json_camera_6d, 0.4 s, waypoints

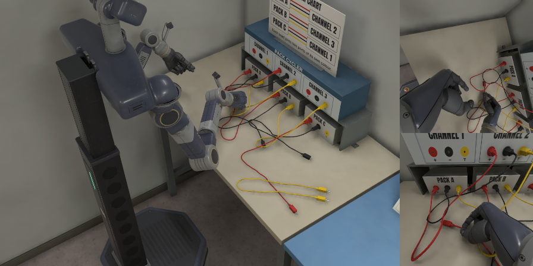R 156 -142 2157, -8 20 98, 97 -20 12, 0, tips 17 39 124, 17 53 124, 7 45 64, -10 43 57, -22 42 52. L -36 -283 2100, 86 52 1, 10 -16 -98, 13, tips 15 -27 124, 15 -67 125, 7 -44 74, -10 -40 66, -21 -39 60. Base. Camera 2266, -6 -72 -69
{"right": {"position": [0.156, -0.142, 2.157], "rotation": [-0.216, -0.960, 0.176, 0.973, -0.197, 0.119], "gripper": 0.000, "thumb": [0.017, 0.039, 0.124], "index": [0.017, 0.053, 0.124], "middle": [0.007, 0.045, 0.064], "ring": [-0.010, 0.043, 0.057], "little": [-0.022, 0.042, 0.052]}, "left": {"position": [-0.036, -0.283, 2.100], "rotation": [0.508, -0.841, 0.188, 0.104, -0.158, -0.982], "gripper": 0.013, "thumb": [0.015, -0.027, 0.124], "index": [0.015, -0.067, 0.125], "middle": [0.007, -0.044, 0.074], "ring": [-0.010, -0.040, 0.066], "little": [-0.021, -0.039, 0.060]}, "base": [0.000, 0.000, 0.000]}

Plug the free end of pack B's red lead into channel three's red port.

{"right": {"position": [0.158, -0.136, 2.149], "rotation": [-0.215, -0.961, 0.177, 0.973, -0.196, 0.118], "gripper": 0.000, "thumb": [0.016, 0.044, 0.122], "index": [0.017, 0.050, 0.123], "middle": [0.007, 0.045, 0.063], "ring": [-0.010, 0.043, 0.056], "little": [-0.021, 0.041, 0.051]}, "left": {"position": [-0.035, -0.283, 2.100], "rotation": [0.509, -0.842, 0.180, 0.098, -0.151, -0.984], "gripper": 0.014, "thumb": [0.015, -0.027, 0.124], "index": [0.015, -0.067, 0.125], "middle": [0.007, -0.044, 0.074], "ring": [-0.010, -0.040, 0.066], "little": [-0.021, -0.039, 0.060]}, "base": [0.000, 0.001, 0.001]}
